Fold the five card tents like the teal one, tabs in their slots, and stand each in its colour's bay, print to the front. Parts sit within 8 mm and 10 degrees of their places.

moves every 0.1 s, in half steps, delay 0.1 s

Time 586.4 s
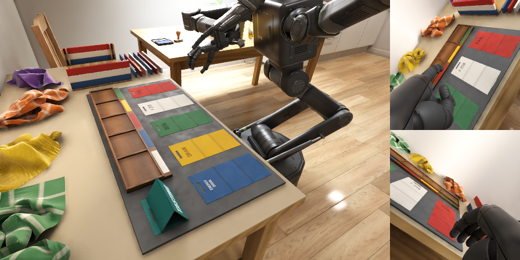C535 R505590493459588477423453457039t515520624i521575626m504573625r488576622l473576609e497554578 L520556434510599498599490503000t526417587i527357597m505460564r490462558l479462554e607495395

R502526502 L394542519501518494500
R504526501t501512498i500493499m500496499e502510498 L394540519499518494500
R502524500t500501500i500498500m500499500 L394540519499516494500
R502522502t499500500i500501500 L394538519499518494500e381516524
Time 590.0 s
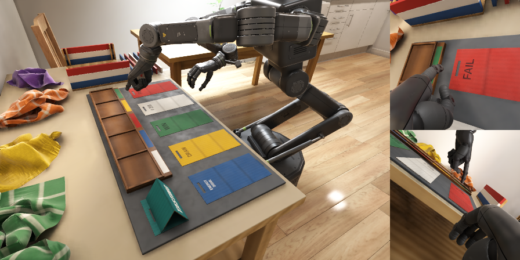C535 R504610493459588477423453457034t515523625i521571625m504571625r488572622l472574609e500566579 L459595443525597492592474470000t526417587i527357597m505460564r490462558l479462554e540529409

R500498500
hold
L502498500
hold
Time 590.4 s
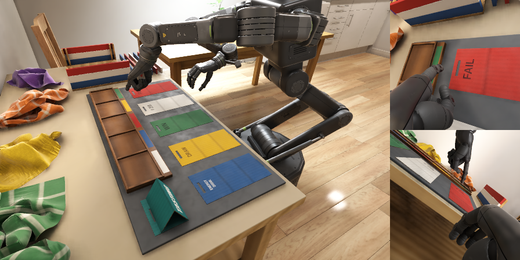C535 R504610493459588477423453457034t515523625i521571625m504571625r488572622l472574609e500566579 L459596443525597492592474470000t526417587i527357597m505460564r490462558l479462554e540529409

hold
hold
L508484500e504482501
L516468499e513464497
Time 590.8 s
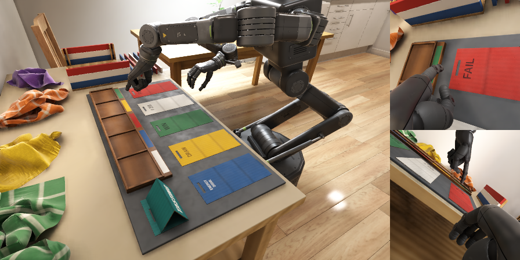C535 R504610493459588477423453457034t515523625i521571625m504571625r488572622l472574609e500566579 L460594443525596492592474470000t526417587i527357597m505460564r490462558l479462554e540529409

L527438499
L539422498
L551408492
L564412485
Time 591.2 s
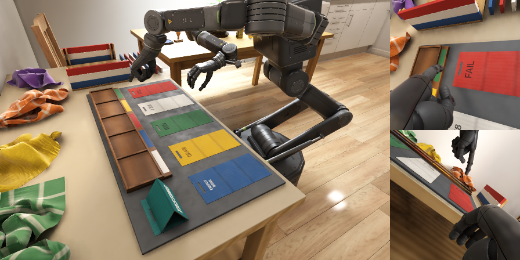C535 R504610493459588477423453457034t515523625i521571625m504571625r488572622l472574609e500566579 L466582442524597492592474470000t526417587i527357597m505460564r490462558l479462554e547519405

L577422475
L587436467
L592446462
L595450459e586500453
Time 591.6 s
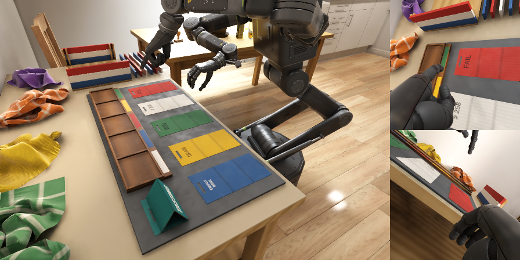C535 R504610493459588477423453457034t515523625i521571625m504571625r488572622l472574609e500566579 L482569436524597492592475470000t526417587i527357597m505460564r490462558l479462554e562514396

L595454459e587510455
L595454459
L594452460
L592452460
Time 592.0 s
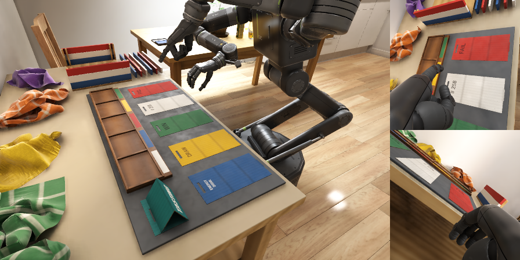C535 R504610492459588477423453457034t515523625i521571625m504571625r488572622l472574609e500565579 L502559427524597492592475470000t526417587i527357597m505460564r490462558l479462554e579516388

L593452458
L592454460
L585458465
L572462470
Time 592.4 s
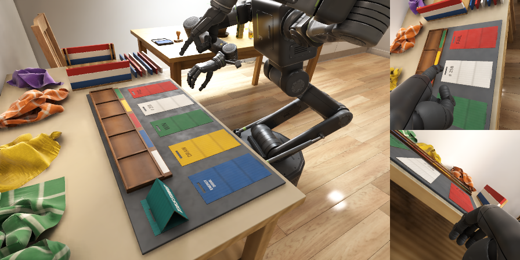C535 R504610492459588477423453457034t515523625i521571625m504571625r488572622l472574609e500565579 L517552420524597492592475470000t526417587i527357597m505460564r490462558l479462554e595521384

L552472478
L534480485
L518490493
L508494500500500500500
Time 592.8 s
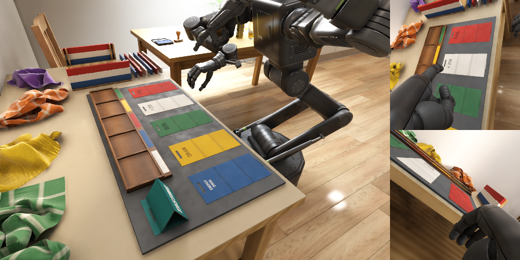C535 R504610493459588477423453457034t515523625i521571625m504571625r488572622l472574609e500565579 L525548416524597492592474470000t526417587i527357597m505460564r490462558l479462554e601524383

hold
hold
hold
hold
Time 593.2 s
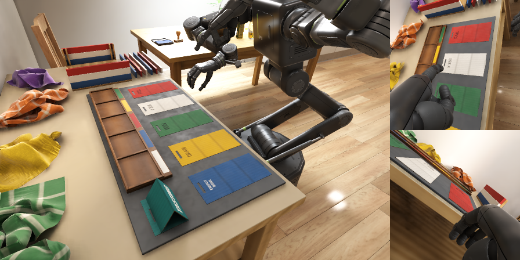C535 R504610493459588477423453457034t515523625i521571625m504571625r488572622l472574609e500565579 L525548416524597492592475470000t526417587i527357597m505460564r490462558l479462554e601524383

hold
L502496502
L501496504
hold
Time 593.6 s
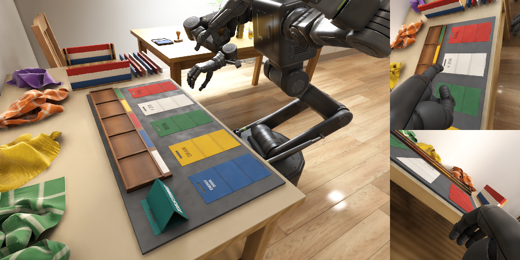C535 R504610493459588477423453457034t515523625i521571625m504571625r488572622l472574609e500565579 L525548416524597492592474470000t526417587i527357597m505460564r490462558l479462554e601524383

hold
hold
hold
L502496500
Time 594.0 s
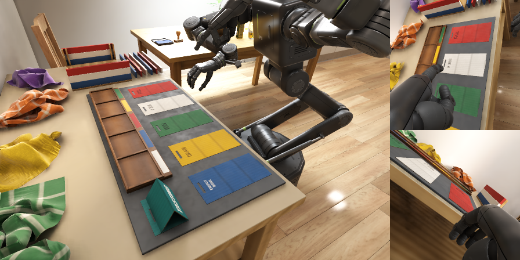C535 R504610493459588477423453457034t515523625i521571625m504571625r488572622l472574609e500565579 L525548416524597492592474470000t526417587i527357597m505460564r490462558l479462554e601524383

L501496496502496500500
L500494492504492503500
L501494488505488505500
L502492482505484505500
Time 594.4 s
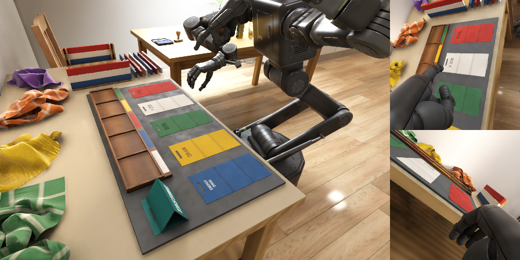C535 R504610493459588477423453457034t515523625i521571625m504571625r488572622l472574609e500565579 L525547414523597496594477474000t526417587i527357597m505460564r490462558l479462554e602525383

L501490476507480508500
L500490471511476508500
L499490467514472511500
L500490463516470512500e530522502
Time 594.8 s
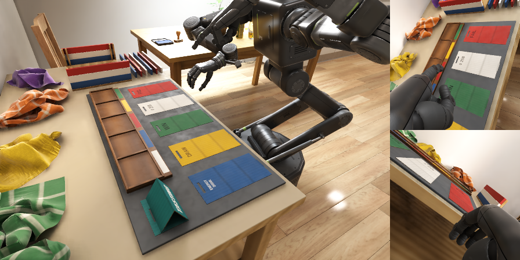C535 R504610492459588477423453457034t515523625i521571625m504571625r488572622l472574609e500565579 L524546409517598507598484489000t526417587i527357597m505460564r490462558l479462554e606528383

L498490459518468514500e530522502
L497490456519466514500
L495492456523464515500
L493496456528462514500
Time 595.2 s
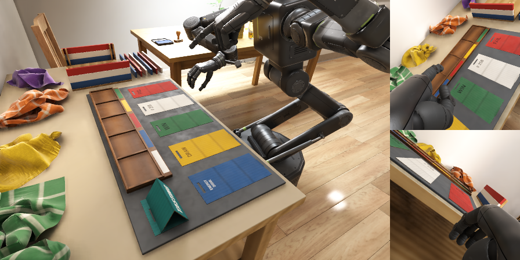C535 R504610493459588477423453457034t515523625i521571625m504571625r488572622l472574609e500565579 L523545401504597524599493510000t526417587i527357597m505460564r490462558l479462554e612534383

L489500455529462516500
Re501500496 L484502458531464517500e512554502
L480504461535466518500e502562502
L471504465539466518500e493566503
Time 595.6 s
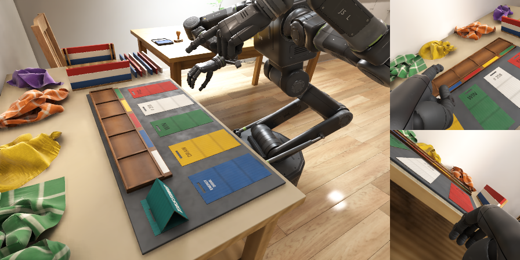C535 R504610493459588477423453457034t515523625i521571625m504571625r488572622l472574609e500565579 L518545393486589543594499533000t526417587i527357597m505460564r490462558l479462554e614543383

L461508471543468517500e481572504
L457506481541472517500e474562505
L447504491542476515500e462562506
L439502499542478515500e449560508
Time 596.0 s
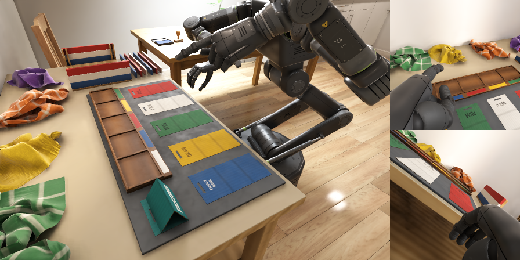C535 R504610493459588477423453457034t515523625i521571625m504571625r488572622l472574609e500565579 L508547390468571562587496549000t526417587i527357597m505460564r490462558l479462554e610556384

L428496511542482515500e439556510
L420492522540486513500e432548510
L415488533537492510500e424536513
L413490543527498508500e417528515
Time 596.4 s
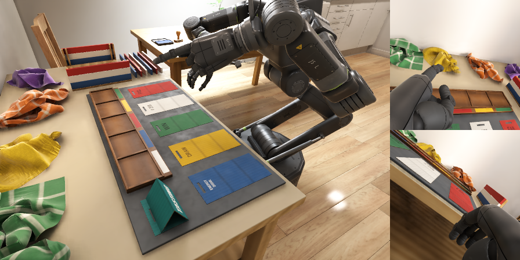C535 R504610493459588477423453457034t515523625i521571625m504571625r488572622l472574609e500565579 L494545393458553574584490554000t526417587i527357597m505460564r490462558l479462554e597565386

L412494557517504506500
L412504567506512501500
L414514578493522496500
L418526589477532493500
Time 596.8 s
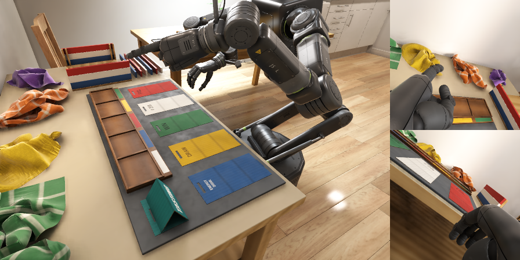C535 R504610493459588477423453457034t515523625i521571625m504571625r488572622l472574609e500565579 L475547408467549580589488544000t526417587i527357597m505460564r490462558l479462554e578568390

L424534599463538492500
L436536599453544492500
L449534598447548491500
L460528592443552490500
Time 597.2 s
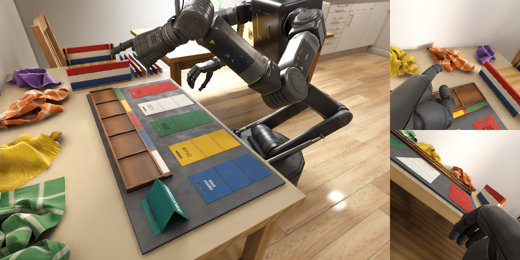C535 R504610493459588477423453457034t515523625i521571625m504571625r488572622l472574609e500565579 L465554424490571570597492522000t526417587i527357597m505460564r490462558l479462554e558563398

L469520581442550492500e420448542
L477512571442548494500e428444542
L483504560446544493500e438444542
L489494551450542494500
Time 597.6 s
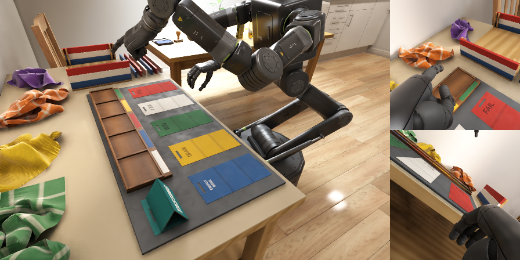C535 R504610493459588477423453457034t515523625i521571625m504571625r488572622l472574609e500565579 L460558438515593534599488490000t526417587i527357597m505460564r490462558l479462554e543553406

L494490540454536494500
L495486532458532495500
L497484522464526495500
L498482518471522494500
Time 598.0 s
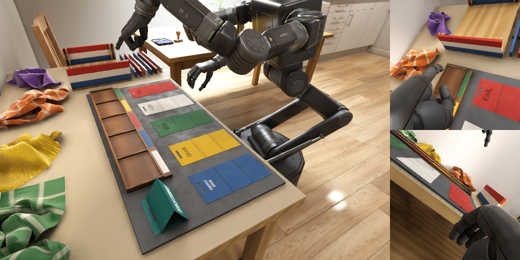C535 R504610493459588477423453457034t515523625i521571625m504571625r488572622l472574609e500566579 L459557442523597504594479474000t526417587i527357597m505460564r490462558l479462554e536544414

L501484513477516495500
L502488511482512496500
L503492507490508500500
hold
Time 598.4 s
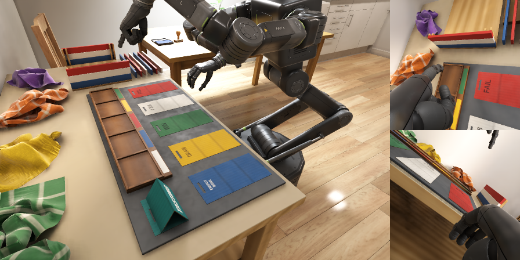C535 R504610493459588477423453457034t515523625i521571625m504571625r488572622l472574609e500566579 L459555443525597492592474469000t526417587i527357597m505460564r490462558l479462554e533540417

L502496502
L502496500500500500500
hold
L502498502
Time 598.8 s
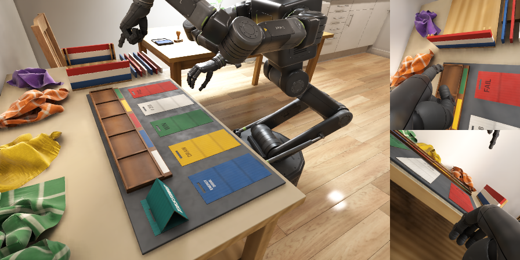C535 R504610493459588477423453457034t515523625i521571625m504571625r488572622l472574609e500566579 L459555443525597492592474469000t526417587i527357597m505460564r490462558l479462554e533540417

L502502502
L502514502
L502532500
L502556500e511530488
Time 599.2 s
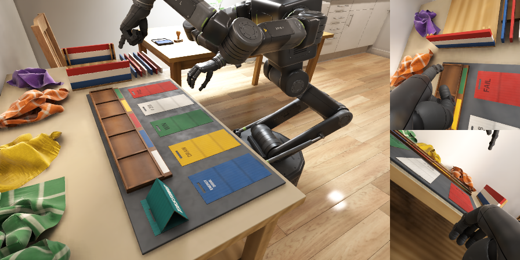C535 R504610493459588477423453457034t515523625i521571625m504571625r488572622l472574609e500565579 L459558443524597492592474469000t526417587i527357597m505460564r490462558l479462554e533542417

L502576500
L502592500
L504598503
L502600502498498500500
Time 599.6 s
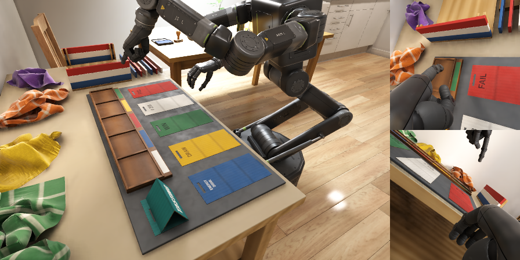C535 R504610493459588477423453457034t515523625i521571625m504571625r488572622l472574609e500565579 L459577443525597492592474469000t526417587i527357597m505460564r490462558l479462554e536551414

L502592502
L502580502
L502564500
L502544500
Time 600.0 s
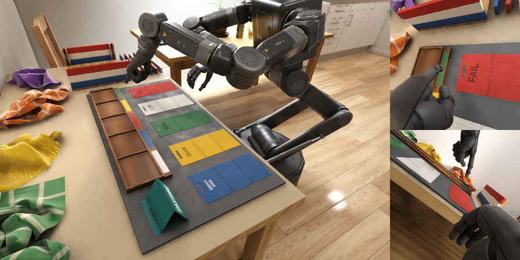C535 R504610493459588477423453457034t515523625i521571625m504571625r488572622l472574609e500565579 L459591443525596492592473470000t526417587i527357597m505460564r490462558l479462554e539560413

L502524500
L502510502
L502500502
hold
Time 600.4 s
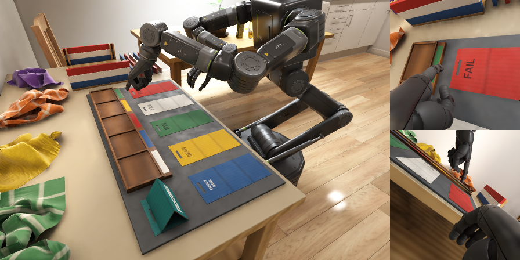C535 R504610493459588477423453457034t515523625i521571625m504571625r488572622l472574609e500565579 L459595443525596491592474470000t526417587i527357597m505460564r490462558l479462554e540562413

hold
L495514505
R502502500 L488530508
R498528500e503510496 L488540510
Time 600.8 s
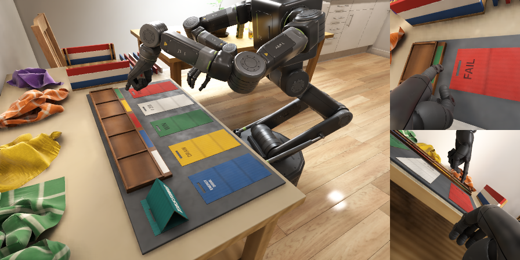C535 R504610493459588477423453457034t515523625i521571625m504571625r488572622l472574609e500565579 L458598444525596492592474470000t526417587i527357597m505460564r490462558l479462554e539563414

R493554496e505522495 L492532507
R495548497e507520497 L499518504e500504502
hold
Li500501501
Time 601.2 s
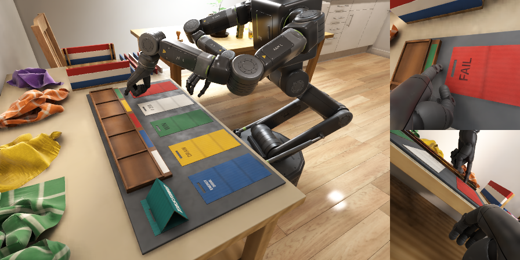C535 R503618492459588477423453457034t515523625i521571625m504571625r488572622l472574609e501568578 L457602444524597492592475470000t526417587i527356596m505460564r490462558l479462554e539564415

R500498502 Li501501502
Li501502503
R496506499 L504502503i501503504
R493522496 L507502506i501503503
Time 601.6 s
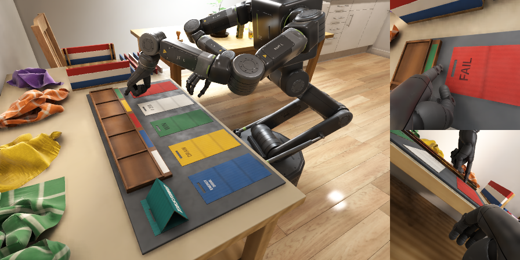C535 R503619492459588477423453457034t515523625i521571625m504571625r488572622l472574609e501569578 L457602444524597492592475470000t526417587i527356597m505460564r490462558l479462554e539564415

R491530496 L516502510i501500499
R495520497 L529502516i502498496
R498506500 L540500523
R500498500500500502500 L544498524i504502502
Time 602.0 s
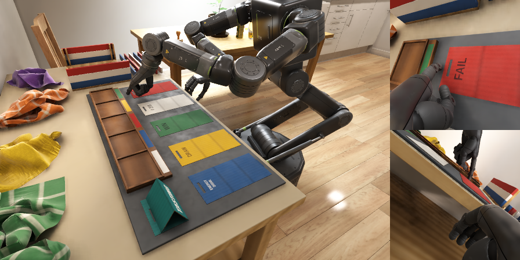C535 R502623491459588477423453457034t515523625i521571625m504571625r488572622l472574609e502571578 L462602447524597492592475471000t526417587i527353592m505460564r490462558l479462554e542566413

L540498523i503506507
L540498523i502507509
L540500523i500505507
L540500523500502498500i498505507
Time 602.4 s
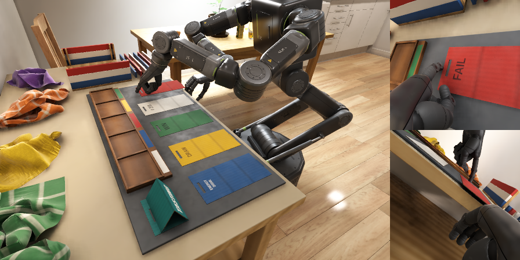C535 R501623491459588477423453457034t515523625i521571625m504571625r488572622l472574609e502571578 L469602451524597492592475471000t526417587i528355596m505460564r490462558l479462554e545568410

L540500523i497506507
L541502521i498507508
L530494512499508496500i500506506
L509480494499522496500i503503503
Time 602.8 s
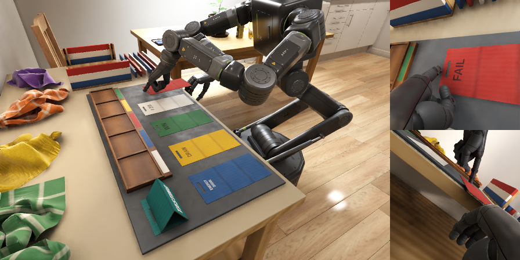C535 R501623491459588477423453457034t515523625i521571625m504571625r488572622l472574609e502571578 L475601454523597492592475469000t526417587i523357598m505460564r490462558l479462554e548569408

L502472480498530498500i507500499
L509476477500528498500i508498496
L522484482500524500500i502497497
L528488485500524500500i498499499
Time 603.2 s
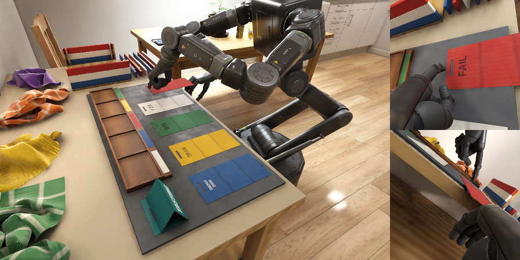C535 R501623491459588477423453457034t515523625i521571625m504571625r488572622l472574609e502571578 L477597450522597487584474451000t526417587i531356596m505460564r490462558l479462554e549567406

L532492482498528500500i496499500
L539500480500532500500i497500500
L534504483500530500500
L520504490
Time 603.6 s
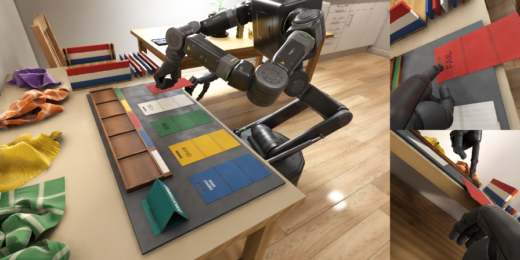C535 R501623491459588477423453457034t515523625i521571625m504571625r488572622l472574609e502571578 L483598446519597483574475437000t526417587i527356597m505460564r490462558l479462554e555567401

hold
hold
hold
R498500510500494500500 L493500496500514500500
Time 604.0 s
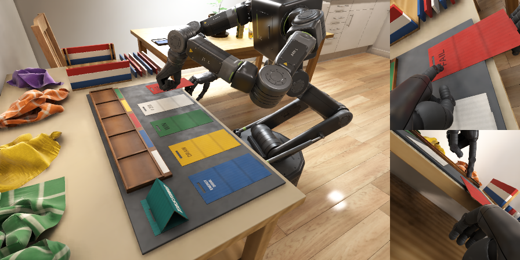C535 R501623491459588477423453457034t515523625i521571625m504571625r488572622l472574609e502571578 L484598446519597483572474436000t526417587i527356597m505460564r490462558l479462554e555567401

R494502517500488500500 L488506491500528500500e487492505
R492500517500490500500 L489512492500526500500
R494498507 L495518497
R496494497 L500520500
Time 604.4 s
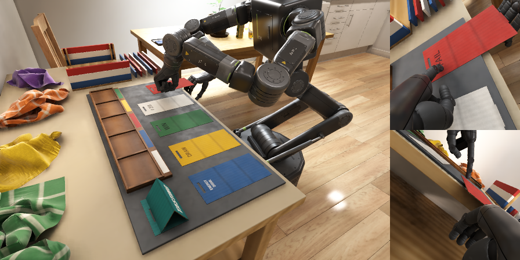C535 R500623493460588475425453453034t515523625i521571625m504571625r488572622l472574609e501569583 L482600444517597480562474426000t526417587i527356597m505460564r490462558l479462554e554566402

R493492494e495488495 L504522499
R493480496e493480496 L509522494i500501501
R494466499e492476500 L510524492i500503504
R496448499e491470502 L509520494i500507508
